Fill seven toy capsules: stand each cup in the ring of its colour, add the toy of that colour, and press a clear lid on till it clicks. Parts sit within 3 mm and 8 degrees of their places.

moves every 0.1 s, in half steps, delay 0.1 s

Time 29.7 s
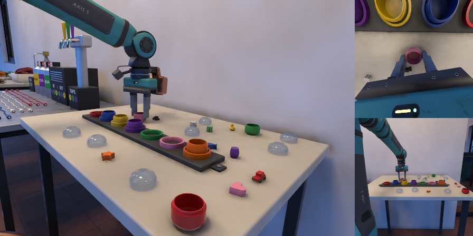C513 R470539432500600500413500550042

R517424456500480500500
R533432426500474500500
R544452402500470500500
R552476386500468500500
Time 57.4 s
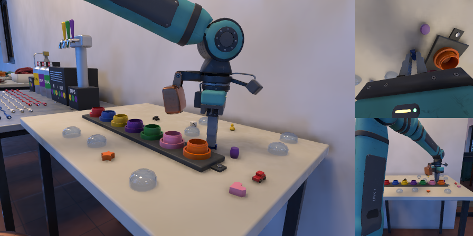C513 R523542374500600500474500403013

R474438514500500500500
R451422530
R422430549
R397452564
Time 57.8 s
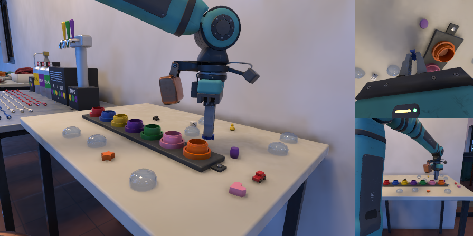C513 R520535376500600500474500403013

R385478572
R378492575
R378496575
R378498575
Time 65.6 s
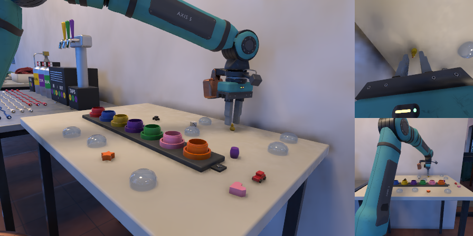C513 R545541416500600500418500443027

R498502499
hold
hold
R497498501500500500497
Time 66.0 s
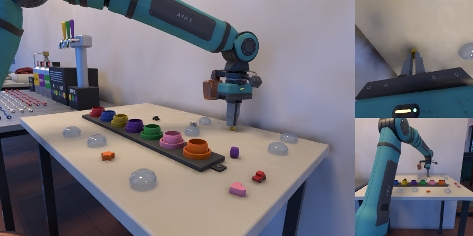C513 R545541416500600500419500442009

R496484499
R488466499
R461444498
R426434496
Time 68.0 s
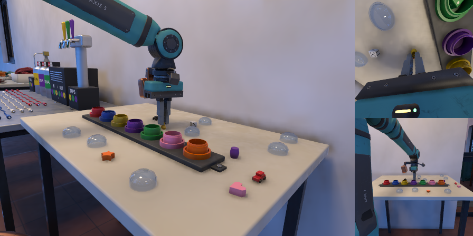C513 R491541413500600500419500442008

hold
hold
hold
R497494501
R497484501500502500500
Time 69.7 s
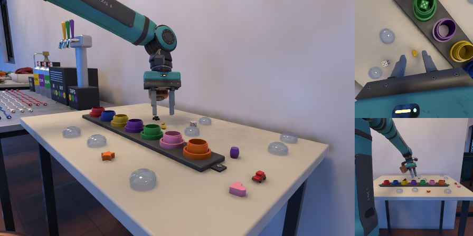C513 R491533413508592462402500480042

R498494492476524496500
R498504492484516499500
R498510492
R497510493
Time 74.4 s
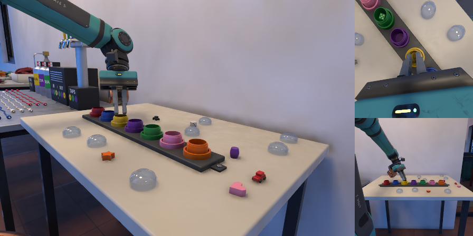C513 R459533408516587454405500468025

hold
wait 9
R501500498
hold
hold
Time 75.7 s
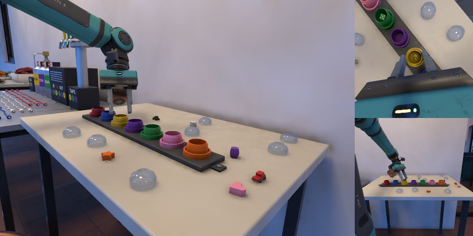C513 R460533408515587454405500468042

hold
R498498499503500499460
R498498499504500501460
R498498499511500502460
R497500501520500506479
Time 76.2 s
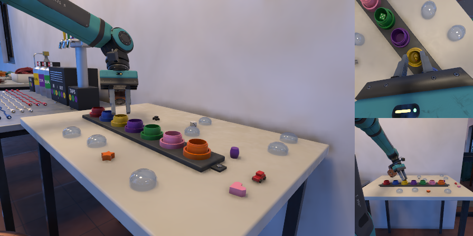C513 R460533408515588455405500468010

R497500501528500509500
R496500499535500512500
R497500501539500514500
R496502502542500513500
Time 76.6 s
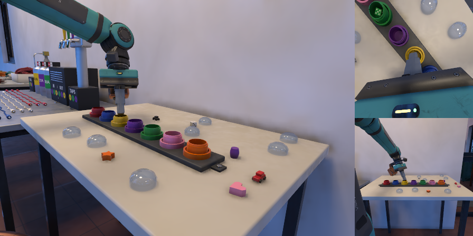C513 R459533409510595470405500468000

R496502502540500512500
R497500501535500512500
R497500501529500510500
R499500502522500507500
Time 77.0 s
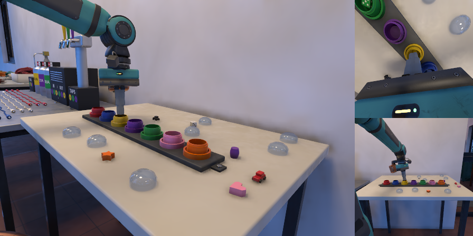C513 R459534409503600491405500468000

R497500501515500503500
R498498499509500501500
hold
R498502499
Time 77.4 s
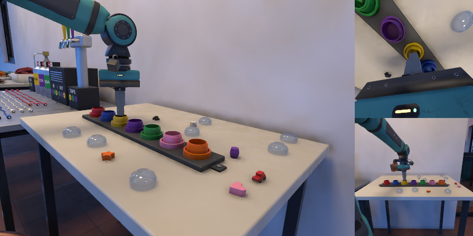C513 R459534409501600500405500468000

R498506499
R498510499
R498510499
hold
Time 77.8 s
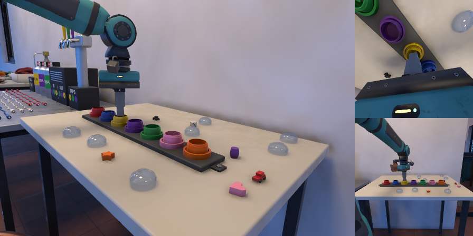C513 R459535409500600500405500468000

R498502499500498500500
R498502499500484500500
R500502500500470500500
R500502500500458500500
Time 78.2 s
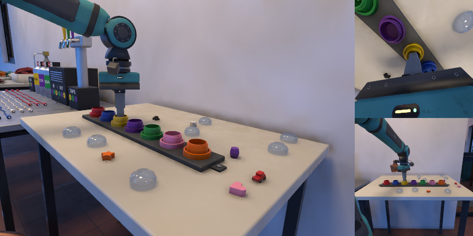C513 R459536409500600500406500466000

R500502500500454500500
R500502500500452500500
R500502500500452500500
R500502500500452500500
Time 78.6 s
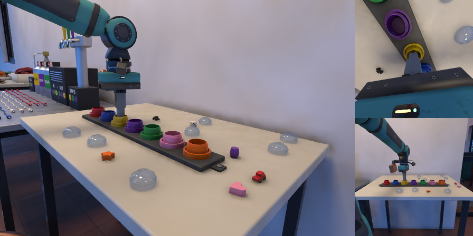C513 R459536409500600500417501444000

R500502500500452500500
R500502500500452500500
R500502500500454500500
R500502500500468500500
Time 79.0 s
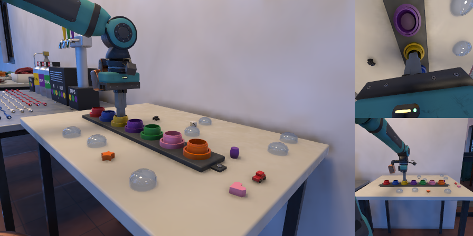C513 R459536410500600500438500421000

hold
R499498497
R499494497498498499500
R499490497
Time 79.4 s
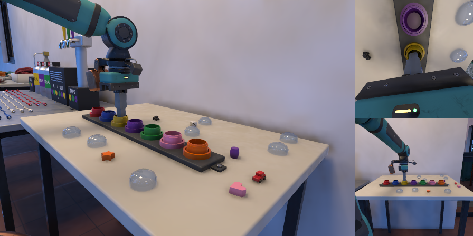C513 R459536410500600500447500415000

R498486499500500500540
R497488498500500500540
R497492498500500500530
hold
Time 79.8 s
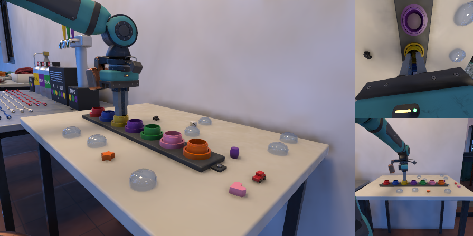C513 R459534410500600500447500415013

hold
hold
hold
hold
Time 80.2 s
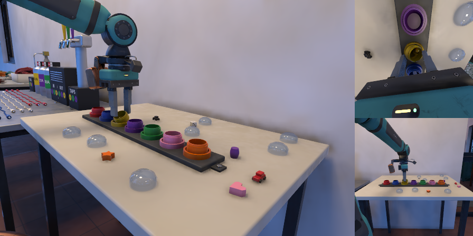C513 R459534409500600500447500415042

hold
hold
R499498497500500500460
R499498497500500500460
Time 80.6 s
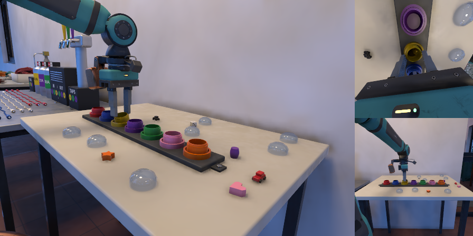C513 R459534409500600500447500415042

R499498497500500500464
R497500498500500500500
R494504494
hold
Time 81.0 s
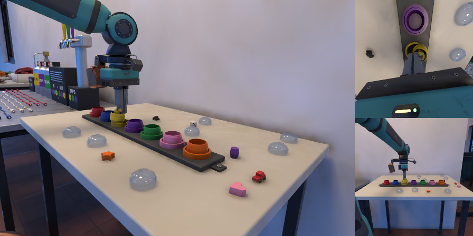C513 R460533410501600501447501415003

hold
hold
hold
R499498497
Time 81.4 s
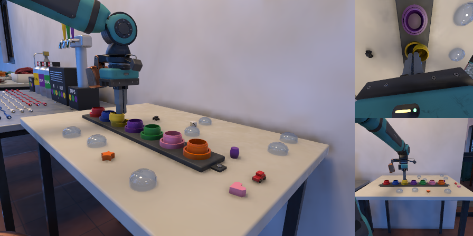C513 R460533410501600500447501415003

R498496499
R501496503503500499500
R503496507505500496500
R505498511508500496500
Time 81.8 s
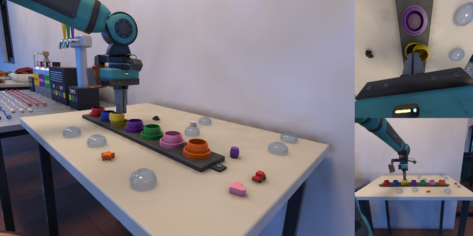C513 R460533410500600501447501415003

R506498513509500494500
R506498513509500494500
R504498512509500494500
hold
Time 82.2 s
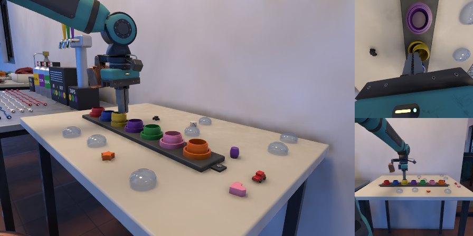C513 R461533412504600506447507415003

hold
R500498500
R500498500
hold
hold
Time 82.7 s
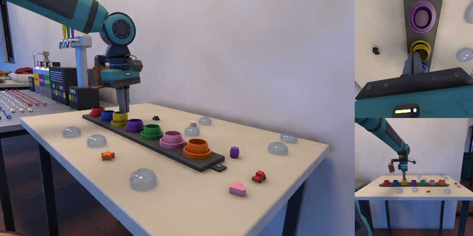C513 R461533413505600508447509415003

hold
R498502499
R498508499
R500512500
R500510500
R500508500
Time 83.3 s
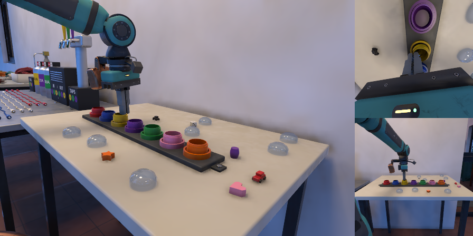C513 R461534413505600508447509415003

R498506499
hold
R498502499502500501510
hold
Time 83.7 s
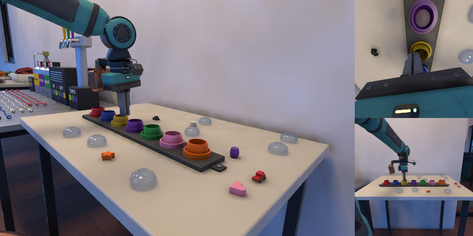C513 R462536413505600508447509415003

hold
hold
R497496498
R498492499
R498486499
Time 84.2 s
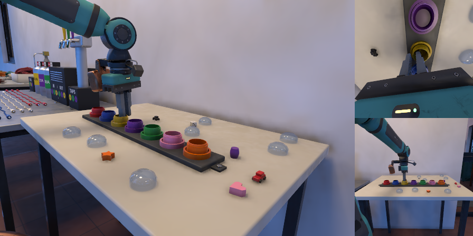C513 R462536413504600508447509416013

R498480499
R498478499499500497500
R497482498498500496500
R496490495492500494500
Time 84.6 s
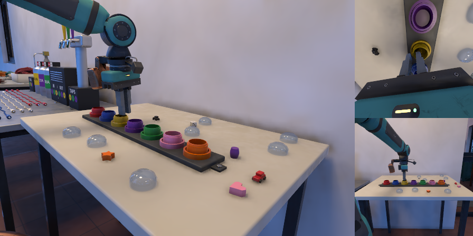C513 R461533413505600508447510415013

R493496488485502490500
R491498484478502486500
R488498482477502484500
R489498483478502486500
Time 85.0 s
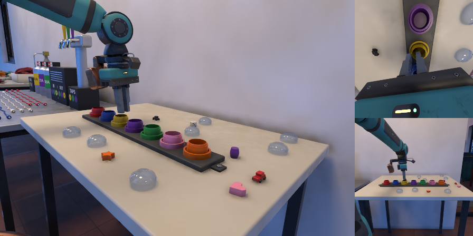C513 R461533412511599499447505415013

R492498487483500489500
R494498491488500492529
hold
R498498496
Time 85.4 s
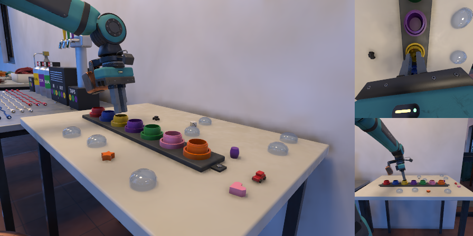C513 R460533410517598490447501415023

hold
hold
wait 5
R498492499500504500500
R498488499498510499518
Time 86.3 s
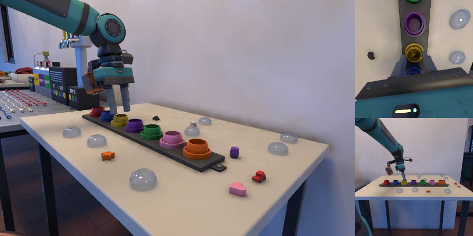C513 R459533410517598489447500415042

R498488499499520497500
R498492499499526497500
R500496500499532497500
R500496500498532499500
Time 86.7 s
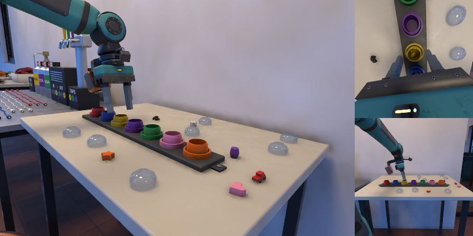C513 R459531410517598486436500423060

R498498499498534499500
R499498497498534499500
R499498497498534499500
R499498497498532499500
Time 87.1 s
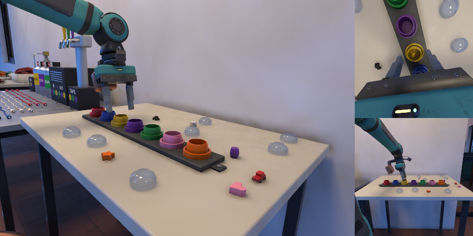C513 R459531410515597483424500435060

R498498499498532499500
R498498499498532499500
R498498499498534499500
R498496499498534499500
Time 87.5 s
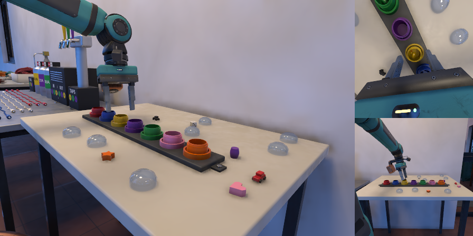C513 R459531410511597479412500453060

R498496499498536499500
R498496499498538499500
R498498499498540499500
R499498497498542499500
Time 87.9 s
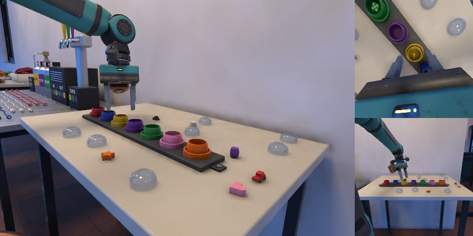C513 R459531410507597476404500474060

R498498496498542499500
R499498497497542501500
R498498499497542501500
R498498499497544501500
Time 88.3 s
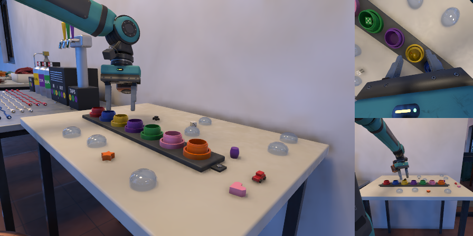C513 R460531409500597474400500498060

R498498499497544501500
R498498499497544501500
R498498499497542501500
R498498499497542501500
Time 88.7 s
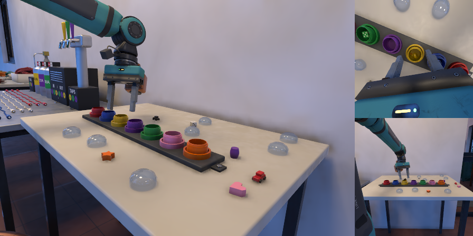C513 R460531409493596473403500523060

R498496499497542501500
R498496499497544501500
R497496501497544501500
R497498501497544501500
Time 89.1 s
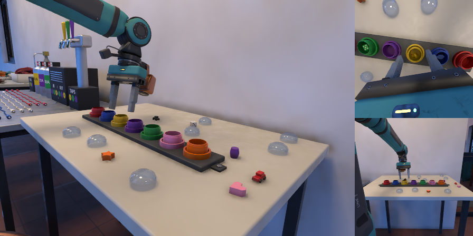C513 R460531409486596474412500547060

R497498501499542502500
R497502501499540502500
R497514498499532502500
R496528499500522500500
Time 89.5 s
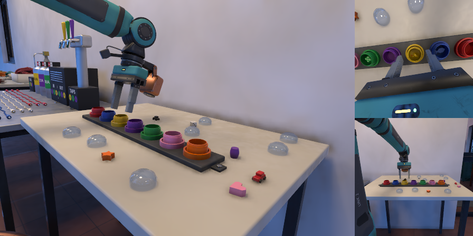C513 R459531410480595477424500565060

R496536499500512500500
R496534499
R497522501
R498510499
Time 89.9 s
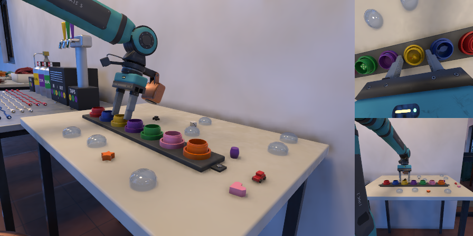C513 R459537410478595478429500570060

hold
hold
R498498499500500500480
hold
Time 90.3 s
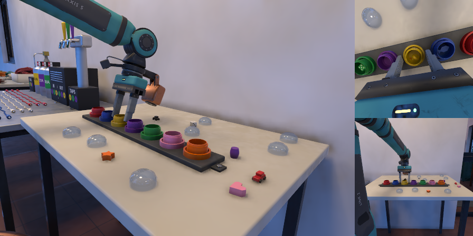C513 R459538409478595478429500570049

hold
hold
R498492499
R498484499500500500497
R498480499504500493500
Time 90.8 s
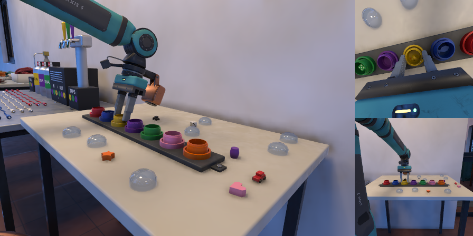C513 R459538410478595478429500570042

R498486499516500484500
R499492502525500473500
R499496502530500470500
R499496502531500468500
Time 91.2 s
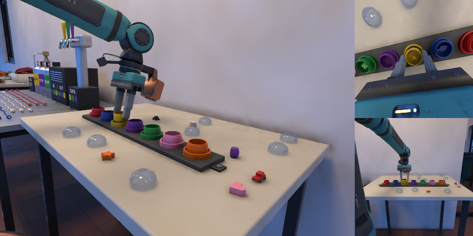C513 R459536410485598485429500570042

R500498500533500469500
R500498500534500467500
R500498500534500467500
R500496500532500466500
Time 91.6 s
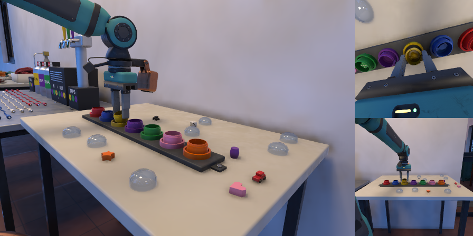C513 R459536410502600503429500570042

R500496500532500466500
R500498500532500466500
R500498500534500467500
R500498500533500469500
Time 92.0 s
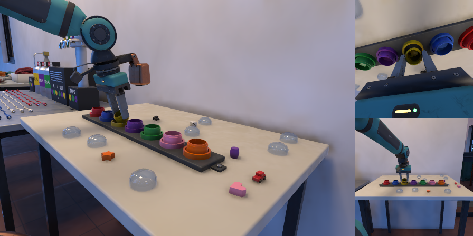C513 R460535410524594524429500570042

R499496502533500469500
R500496500531500468500
R500498500534500467500
R500498500534500467500
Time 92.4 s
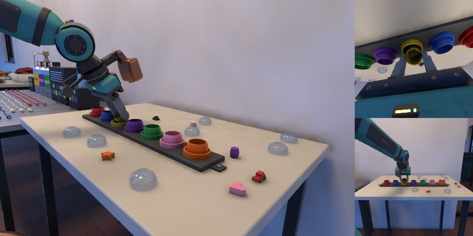C513 R460535411537584539429500570042

R500498500534500467500
R501498498525500473500
R502504497516502484500
R502506497
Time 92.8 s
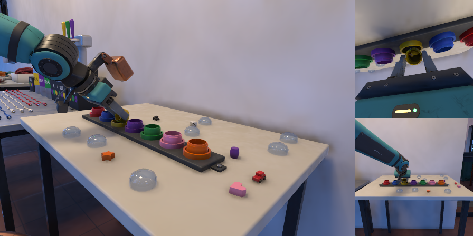C513 R460535411551568553428499570042

hold
R501502498501500498518
hold
hold
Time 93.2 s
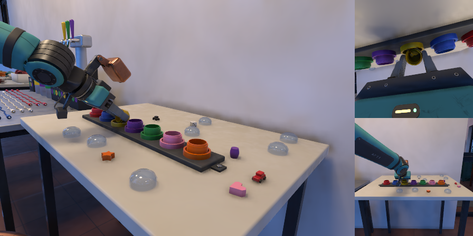C513 R460536411554564555429500570043

hold
R500498500494500506500
R498498499484500516500
R498498499476500525500
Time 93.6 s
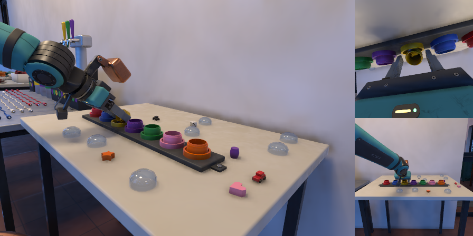C513 R460536411553566554429500570060

R499498497470500530500
R499498497467500531500
R501500496466500533500
R499498497472500527500
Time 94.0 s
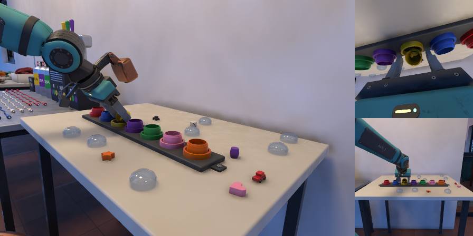C513 R460537411540581542429500570060

hold
R499498497493500507500
hold
hold
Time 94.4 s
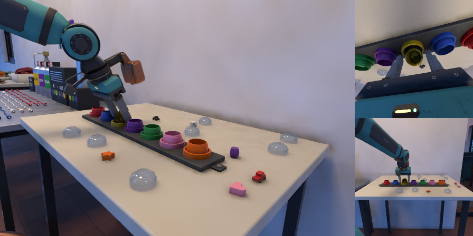C513 R460537410532589533429500570060

R498498499
R498498499499500502500
R498498499489500509500
R498498499479500520500
R499498497472500527500
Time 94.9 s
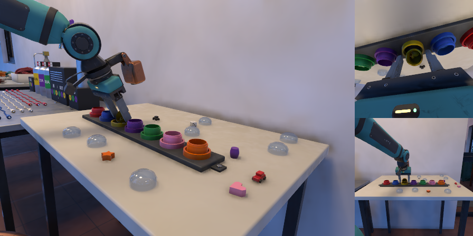C513 R460537410530591530429500570060

R499498497467500531500
R498498496467500531500
R497498498467500531500
R498498496469500532500
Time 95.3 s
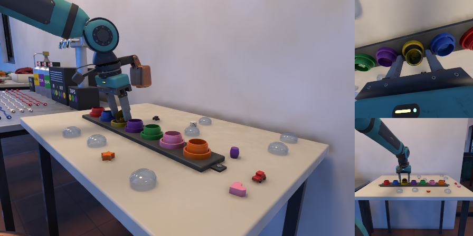C513 R460537410515598515429500570060

R497496498469500532500
R498498499468500534500
R497498498466500533500
R498498499466500533500
